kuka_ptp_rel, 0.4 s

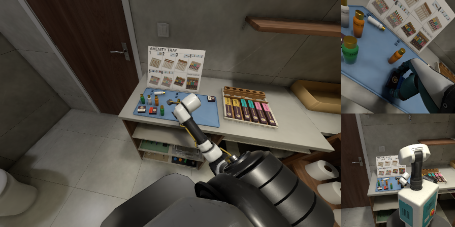R joints 7 24 117 0 -93 43, 439 -383 25, 0 0 -100, 78 -62 0, 47, tips 16 15 125, 21 76 126, 4 77 126, -10 40 66, -21 39 60. Torso joints 332. Base. Head -32 47. Camera 81 -46 579, 55 -36 -76, -52 -85 2

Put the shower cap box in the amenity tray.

PTP_REL {A1 0.75, A2 0.41, A3 0.84, A4 0.50, A5 -1.52, A6 -0.08}
GRIP(31.5)
SET_thumb({thumb_x -1.2, thumb_y 0.4, thumb_z -0.7})
